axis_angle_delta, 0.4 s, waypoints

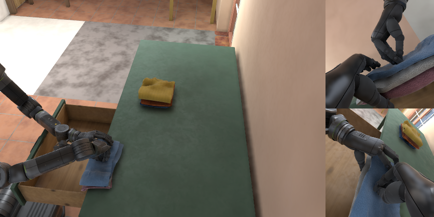R 606 -12 837, 0 0 -100, 17 99 0, 0, tips 13 49 121, 21 47 124, 3 49 125, -12 47 122, -28 49 110. L 608 54 813, 79 -20 -57, -59 0 -81, 94, tips 15 9 124, 21 -99 126, 4 -102 125, -12 -102 122, -28 -102 104. Base. Camera 967 -752 1878, -7 73 -68, 99 12 2

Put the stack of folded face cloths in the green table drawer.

right position: 0.0 0.0 -0.1; rotation: -0.68 0.73 -0.13 0.1; thumb: 0.9 3.4 -2.3; index: -0.3 -2.2 -1.3; middle: 0.2 -1.2 -0.7; ring: 0.0 0.0 0.0; little: 0.0 0.0 0.0
left position: 0.0 0.0 0.6; rotation: 0.36 0.93 0.01 0.8; gripper: 8.4; thumb: 0.0 -0.6 0.0; index: 0.0 0.5 -0.1; middle: 0.0 0.5 0.0; ring: 0.0 0.4 0.0; little: 0.1 0.4 0.2
base: 0.0 0.0 0.0
